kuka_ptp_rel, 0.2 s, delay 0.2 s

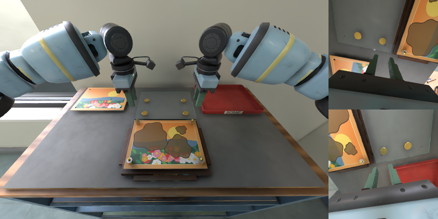R joints 128 27 -84 84 95 -98 -33, 574 -131 105, 1 3 -100, 100 1 1, 30. L joints 129 26 -86 83 96 -97 -33, 574 122 105, 0 -3 -100, -100 1 0, 30. Torso joints 333. Base. Head 0 44. Camera 220 0 398, 72 0 -69, 0 -100 0

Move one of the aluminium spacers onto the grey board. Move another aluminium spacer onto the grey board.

R: PTP_REL {A1 -1.77, A2 0.35, A3 -0.57, A4 4.65, A5 -1.19, A6 1.06, A7 4.02}
L: PTP_REL {A1 -1.42, A2 0.08, A3 -0.77, A4 4.58, A5 -1.07, A6 0.84, A7 4.27}
